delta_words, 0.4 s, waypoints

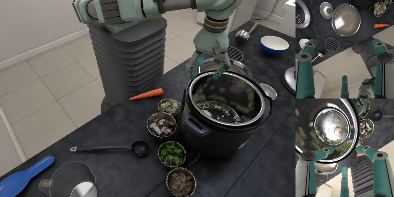R 171 411 475, 0 100 -1, -86 0 50, 66, tips 0 -41 147, 35 21 146, -36 20 146. L 339 238 783, 0 100 0, -75 0 -66, 142, tips 0 82 147, 71 -41 147, -71 -41 147. Camera 708, -1 75 66, 100 2 0

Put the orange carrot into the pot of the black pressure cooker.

R left 94 down 18 away 86 cw 16 open 1t500500500i500500500m500500500 L left 1 near 1 tipaway 0
